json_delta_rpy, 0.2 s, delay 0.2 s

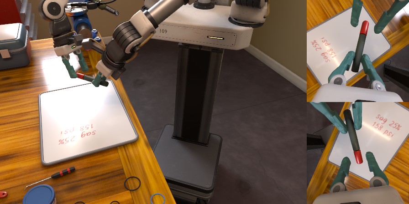R 466 -303 135, 10 33 -94, 99 -14 5, 38. L 479 -221 124, -3 -57 -82, -99 13 -5, 15. Camera 1058 158 556, -75 -26 -61, -33 95 0

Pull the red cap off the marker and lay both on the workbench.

{"left": {"grip": 0.16}}
